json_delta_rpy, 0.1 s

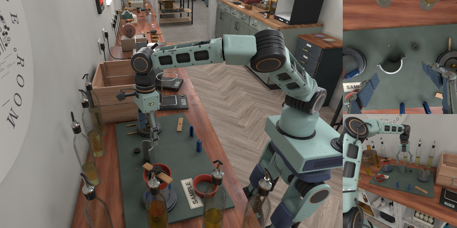R 631 4 148, 5 1 -100, 30 -95 1, 107. Base. Camera 629 699 691, -10 -83 -56, -99 15 -3

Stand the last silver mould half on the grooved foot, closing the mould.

{"arm": {"position": {"x": 1.2, "y": 5.7, "z": -1.5}, "rotation": {"roll": -0.1, "pitch": 0.8, "yaw": 0.2}}}
